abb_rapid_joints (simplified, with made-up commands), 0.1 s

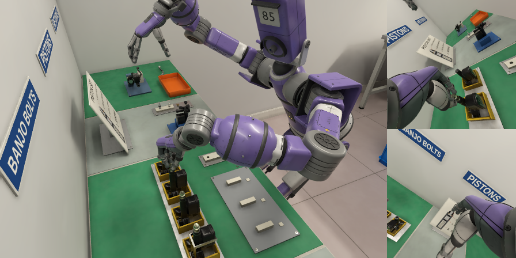R joints 155 27 -70 73 -101 103 -136, 586 -121 1182, 0 0 -100, 100 0 0, 96, tips 15 -12 123, 21 106 124, 4 106 125, -13 107 122. L joints 133 49 -83 82 109 -66 -40, 624 176 949, 18 2 -98, -35 93 -4, 6, tips 14 -37 124, 23 -61 125, 6 -55 125, -10 -43 55. Torso joints 275. Base. Camera 733 726 1491, -26 -76 -59, -94 35 -4
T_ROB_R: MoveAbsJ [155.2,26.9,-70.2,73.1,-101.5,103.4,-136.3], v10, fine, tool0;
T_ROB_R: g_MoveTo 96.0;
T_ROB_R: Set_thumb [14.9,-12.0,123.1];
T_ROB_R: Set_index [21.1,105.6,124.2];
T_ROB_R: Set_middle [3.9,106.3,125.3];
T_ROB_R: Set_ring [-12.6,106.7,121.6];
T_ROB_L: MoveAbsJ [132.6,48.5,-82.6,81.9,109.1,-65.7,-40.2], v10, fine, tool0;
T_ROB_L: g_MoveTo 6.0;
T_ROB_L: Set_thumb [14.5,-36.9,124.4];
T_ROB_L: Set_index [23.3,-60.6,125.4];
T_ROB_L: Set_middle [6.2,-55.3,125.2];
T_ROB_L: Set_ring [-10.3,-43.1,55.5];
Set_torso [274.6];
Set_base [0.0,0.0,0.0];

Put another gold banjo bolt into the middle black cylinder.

T_ROB_L: MoveAbsJ [132.5,48.8,-82.7,82.4,108.6,-65.3,-39.5], v20, fine, tool0;
T_ROB_L: g_MoveTo 0.0;
T_ROB_L: Set_thumb [15.5,-46.9,121.4];
T_ROB_L: Set_index [22.4,-52.6,122.4];
T_ROB_L: Set_middle [6.4,-53.8,124.8];
T_ROB_L: Set_ring [-10.3,-43.0,55.8];
Set_base [0.0,0.1,0.0];
